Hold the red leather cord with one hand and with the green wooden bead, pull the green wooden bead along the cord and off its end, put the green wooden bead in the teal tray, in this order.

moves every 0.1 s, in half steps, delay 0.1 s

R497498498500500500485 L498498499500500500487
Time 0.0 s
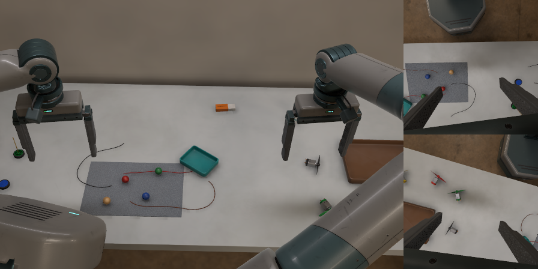C545 R569718450500600500401500489128e594626372 L423715445500600500401500488128e346658409

R487500500499508502500 L504500501497494498500
R469502504498522503485 L518504506495484493480
R441506510496538505500 L536512516492470488500
R414512516493552505485 L551520525487458484487
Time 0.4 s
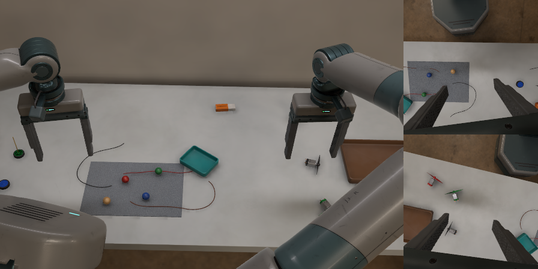C545 R567719451499600499400499496098e593626373 L425716445502600498401502483103e347658409

R390516520492560507500 L564526535484452482500
R376520524493564509484 L573530540485450480487
R370522525493566509500e443502572 L577532541485450480500
R369524526493566509485e460526570 L579534539485450480487
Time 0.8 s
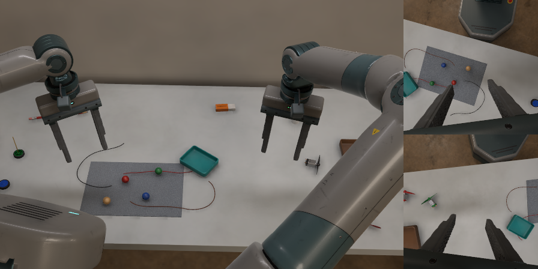C545 R545723456493600495407495537067e580621386 L438721453516598490413509452077e356665414

R370526525493566509500e465538569 L577536538485450480500
R371528528494566511485e464538568 L577538538485450480487
R369532526494566511500e459540567 L574542538485448480500
R369534526494566511485e452534567 L573544537485448480487
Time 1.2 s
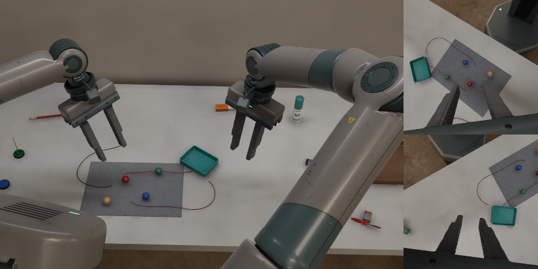C545 R525727460487599495426494567037e575625395 L450727459529595487430511429051e362671417

R372538526494566511500e448538566 L571550536486448479500
R375542529494566511500e442534564 L569552532486450479500
R379552527494566511500e443544565 L566558529486450479500
R384560528494566511500e440544562 L560562527485450480500
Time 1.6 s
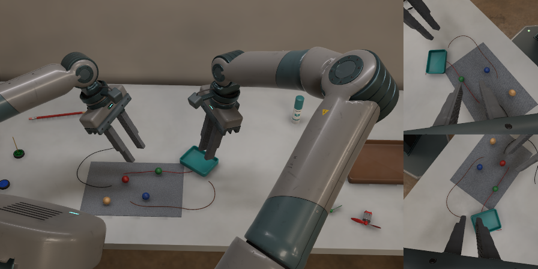C545 R503735465481598497459495591022e566630406 L463737466543589489457510410038e368680419

R400566523494566511500e446546555 L552564521485448480500
R424568519494566511500e462550544 L542558515485448480500
R452558513495558509500e482548532 L529544508487454482500
R475544506497544508500e494538521 L518530504491466485500
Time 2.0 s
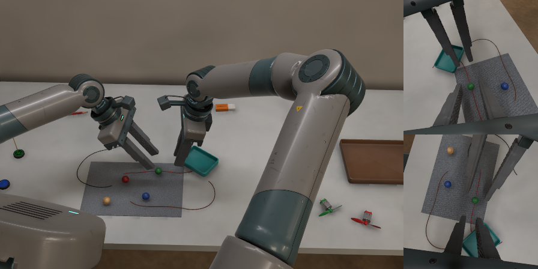C545 R486748470475597502502499600022e556639417 L473749470557582497491502400038e368692418

R489526501498528506500e498526512 L510518497495480491500
R496512499e499516507
Re499510504
L498498499
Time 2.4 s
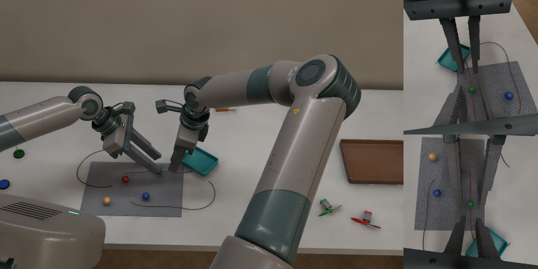C545 R485752470472596504514500599022e556641418 L474751470560580500500500400038e367695417

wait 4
R498496496 L498496496
hold
R498496496 L498496496500498500500
hold
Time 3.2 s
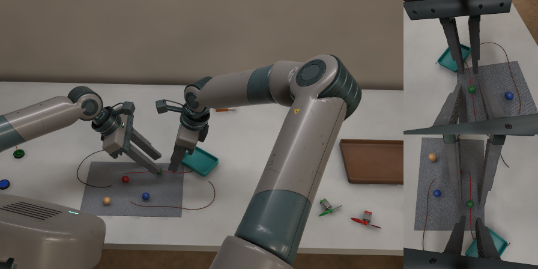C545 R485752470472596504514500599022e556641418 L474751470560580500500500400038e366695417

hold
hold
R496512499e494518511 L501504498
R492528501501498498500e495534516 L506512499
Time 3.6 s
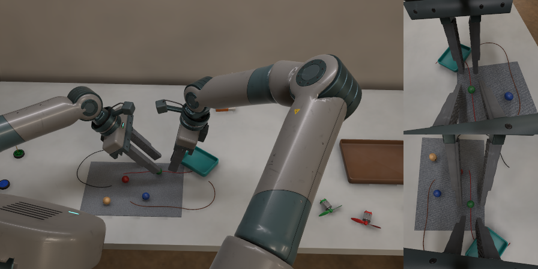C545 R485752470472596504514500599022e556641418 L474751470560580500500500400038e366694417

R492536501e492540519 L508522499
R493534499e495536516 L510526500
R497522498 L507524498
R499512494 L505520497
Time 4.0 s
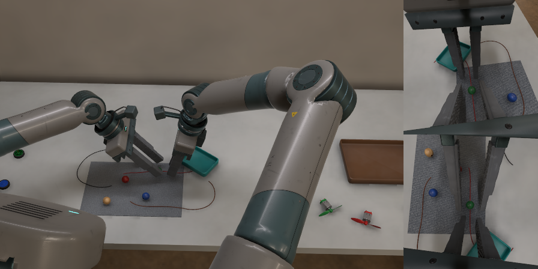C545 R484758470473596504513500599022e556646420 L476755470560580500500500400038e368697417

R501504496 L502514497
R501500496500498500500 L500510497
R500500497 L498504499
hold
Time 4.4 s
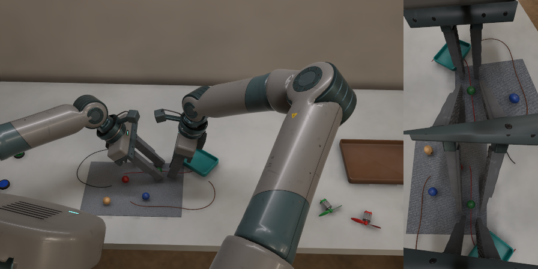C545 R484759470473596504513500599022e556647420 L476758470560580500500500400038e369698417

hold
R498498496500500500478
hold
hold
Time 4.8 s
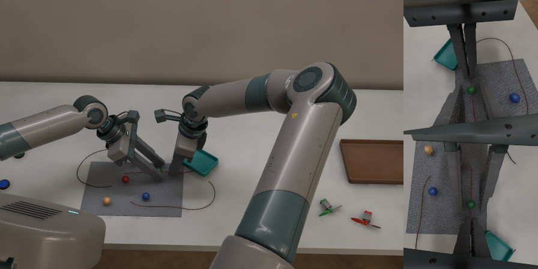C545 R484759470473596504512500599000e556647420 L476758470560580500500500400038e369699417

R498496499
L498498499500502500462
hold
hold
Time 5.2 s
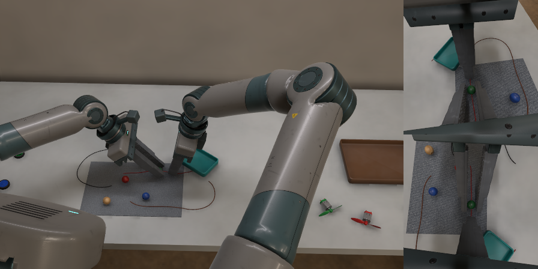C545 R484759470473596503512500599000e556647420 L476758470560580500500500400018e369699417

hold
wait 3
R500498497500500500516
hold
hold
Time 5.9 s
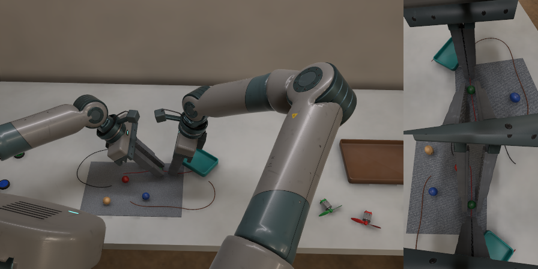C545 R484759470473596503512500599015e556647420 L476758470560580500500500400018e369699417

hold
L498496496
L498492496
L500486497
L498482499
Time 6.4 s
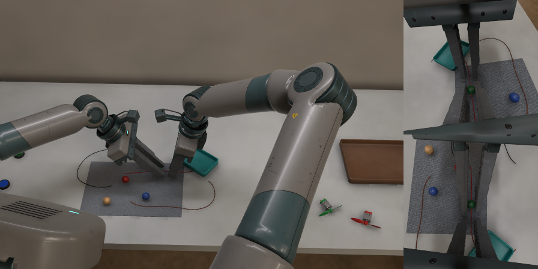C545 R484759470472596503512500599016e556647420 L476758470560580500500500400018e369699417

L498482499
hold
hold
hold
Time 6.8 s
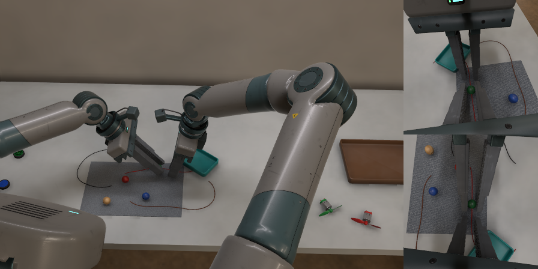C545 R484759470472596503512500599016e556647420 L476755470560580500500500400018e369697417

R498498499501500498484
hold
hold
hold
hold
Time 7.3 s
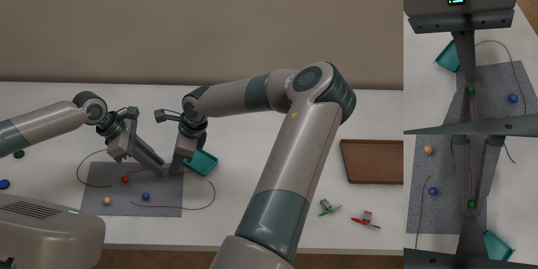C545 R484759470473596504512500599000e556647420 L476755470560580500500500400018e369697417

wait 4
L490496497
L477496497e482494496
L458494498
L444494499
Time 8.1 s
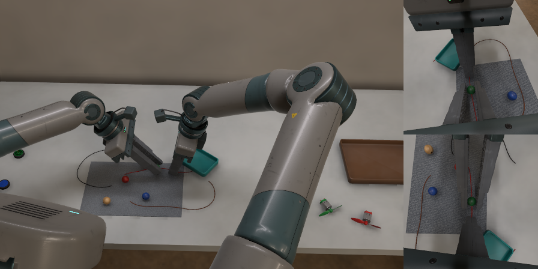C545 R484759470473596504512500599000e556647420 L474755470560580500500500400018e368697417

L430492501
L422492502
L418494501
L418494501
